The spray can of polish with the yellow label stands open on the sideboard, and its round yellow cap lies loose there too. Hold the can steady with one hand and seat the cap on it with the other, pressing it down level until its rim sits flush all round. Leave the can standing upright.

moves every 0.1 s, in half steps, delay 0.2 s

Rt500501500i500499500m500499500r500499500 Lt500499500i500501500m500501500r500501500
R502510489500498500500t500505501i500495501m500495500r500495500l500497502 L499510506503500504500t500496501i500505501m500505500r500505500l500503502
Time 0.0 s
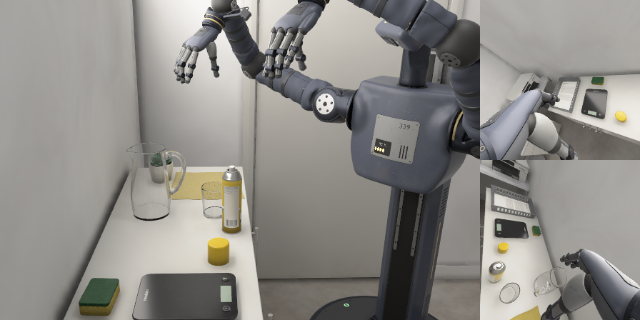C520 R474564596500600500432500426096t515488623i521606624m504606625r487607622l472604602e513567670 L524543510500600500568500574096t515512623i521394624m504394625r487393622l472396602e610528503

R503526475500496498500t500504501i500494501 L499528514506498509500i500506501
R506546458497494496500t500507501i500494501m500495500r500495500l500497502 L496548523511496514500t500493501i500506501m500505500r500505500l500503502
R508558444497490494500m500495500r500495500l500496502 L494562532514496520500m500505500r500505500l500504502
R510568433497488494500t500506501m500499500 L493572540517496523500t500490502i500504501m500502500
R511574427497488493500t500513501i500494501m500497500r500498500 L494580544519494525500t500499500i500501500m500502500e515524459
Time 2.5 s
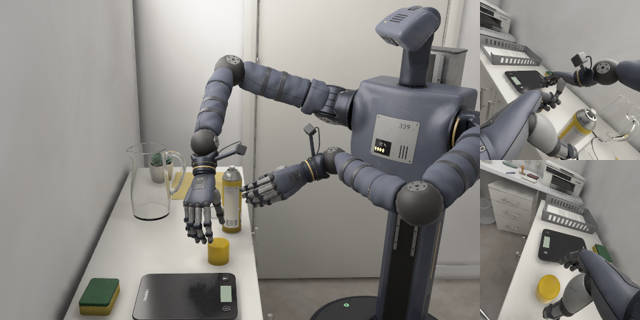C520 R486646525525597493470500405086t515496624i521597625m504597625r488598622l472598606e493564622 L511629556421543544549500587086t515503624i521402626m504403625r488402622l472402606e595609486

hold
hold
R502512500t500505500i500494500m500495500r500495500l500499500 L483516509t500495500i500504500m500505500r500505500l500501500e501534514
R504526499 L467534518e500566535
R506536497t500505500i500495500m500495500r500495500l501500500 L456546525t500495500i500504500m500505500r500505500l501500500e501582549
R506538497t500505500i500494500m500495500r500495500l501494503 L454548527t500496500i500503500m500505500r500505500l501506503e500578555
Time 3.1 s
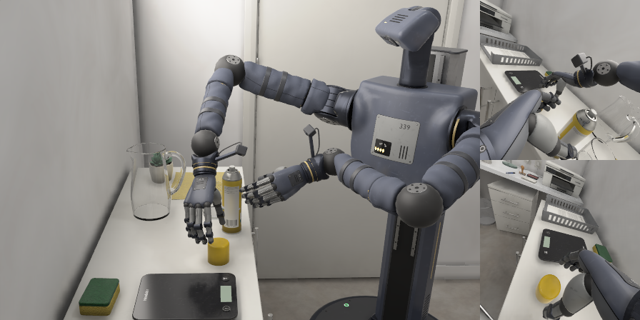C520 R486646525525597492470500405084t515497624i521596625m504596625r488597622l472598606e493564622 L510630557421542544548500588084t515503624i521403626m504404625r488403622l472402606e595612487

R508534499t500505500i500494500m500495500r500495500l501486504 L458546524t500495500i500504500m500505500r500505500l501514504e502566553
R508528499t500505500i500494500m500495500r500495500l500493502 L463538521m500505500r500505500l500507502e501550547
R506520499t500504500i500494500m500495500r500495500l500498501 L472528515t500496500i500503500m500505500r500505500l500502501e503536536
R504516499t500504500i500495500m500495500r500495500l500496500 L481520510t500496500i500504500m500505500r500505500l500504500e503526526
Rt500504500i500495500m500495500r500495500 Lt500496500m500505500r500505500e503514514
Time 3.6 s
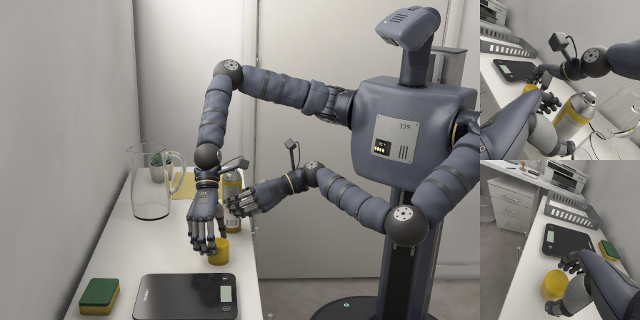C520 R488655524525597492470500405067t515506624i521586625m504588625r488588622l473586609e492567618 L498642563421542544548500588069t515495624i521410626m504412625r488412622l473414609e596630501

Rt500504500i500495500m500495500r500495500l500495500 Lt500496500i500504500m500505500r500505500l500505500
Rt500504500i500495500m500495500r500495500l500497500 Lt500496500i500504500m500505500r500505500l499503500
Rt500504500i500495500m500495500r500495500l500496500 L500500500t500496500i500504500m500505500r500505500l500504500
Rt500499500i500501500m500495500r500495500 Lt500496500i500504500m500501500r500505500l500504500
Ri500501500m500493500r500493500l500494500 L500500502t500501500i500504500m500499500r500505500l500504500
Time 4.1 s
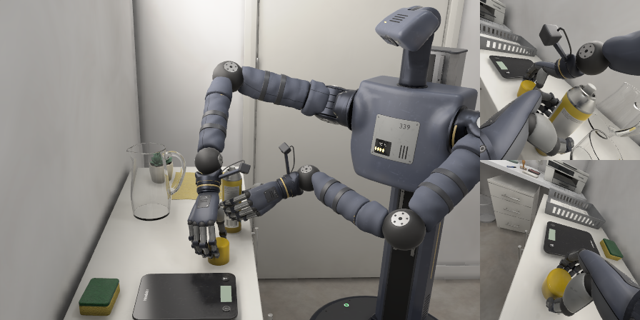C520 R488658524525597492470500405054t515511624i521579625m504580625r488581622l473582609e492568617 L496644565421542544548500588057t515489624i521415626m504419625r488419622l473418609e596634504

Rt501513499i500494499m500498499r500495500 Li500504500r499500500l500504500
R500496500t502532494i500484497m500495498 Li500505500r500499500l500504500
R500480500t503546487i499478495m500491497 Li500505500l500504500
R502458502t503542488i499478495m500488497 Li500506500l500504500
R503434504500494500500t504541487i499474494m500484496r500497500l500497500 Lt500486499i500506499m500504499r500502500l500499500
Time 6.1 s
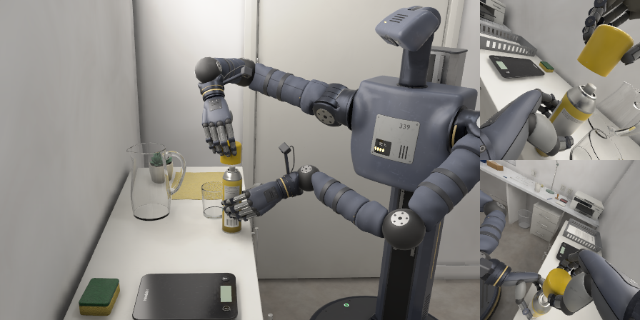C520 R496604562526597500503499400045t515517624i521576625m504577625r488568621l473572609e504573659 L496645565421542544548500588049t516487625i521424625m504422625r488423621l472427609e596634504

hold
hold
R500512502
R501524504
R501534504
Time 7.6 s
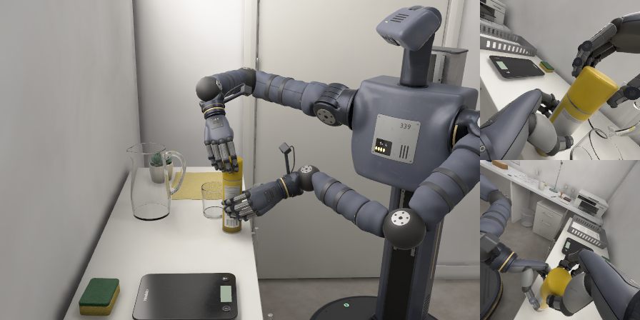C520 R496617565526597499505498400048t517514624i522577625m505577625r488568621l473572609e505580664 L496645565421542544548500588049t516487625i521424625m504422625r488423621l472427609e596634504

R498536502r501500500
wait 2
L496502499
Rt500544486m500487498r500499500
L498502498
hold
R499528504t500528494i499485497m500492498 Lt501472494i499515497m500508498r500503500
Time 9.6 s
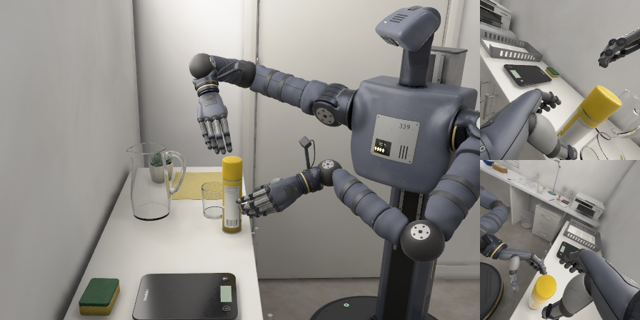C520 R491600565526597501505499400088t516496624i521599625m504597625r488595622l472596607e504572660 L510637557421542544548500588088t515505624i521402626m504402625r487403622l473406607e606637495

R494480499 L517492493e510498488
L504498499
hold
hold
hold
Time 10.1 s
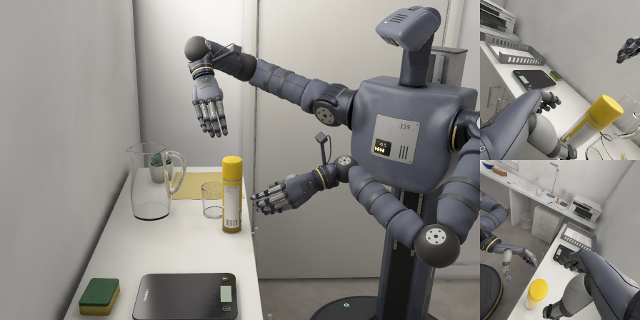C520 R489590565526596501505499400086t515496624i521598626m504597625r488598622l473597606e504567657 L518633553421542544548500588086t515504624i521402626m504403625r487403622l473406607e610636490

hold
hold
hold
hold
hold
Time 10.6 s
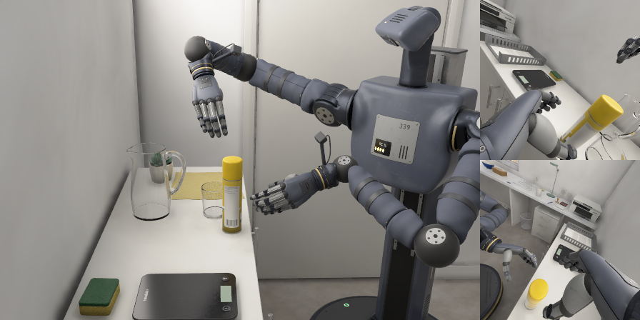C520 R489590565526597501505499400086t515497624i521598626m504597625r488598622l473597606e504567657 L518633553421542544548500588086t515504624i521402626m504403625r487403622l473406607e610636490

hold
hold
hold
hold
hold
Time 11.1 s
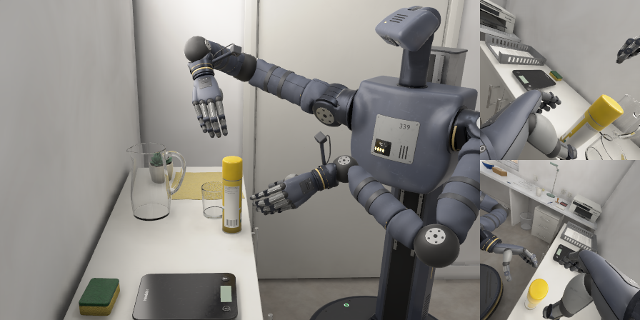C520 R489590565526597501505500400086t515497624i521598626m504597625r488598622l473597606e504567657 L518633553421542544548500588086t515504624i521402626m504403625r487403622l473406607e610636490

done
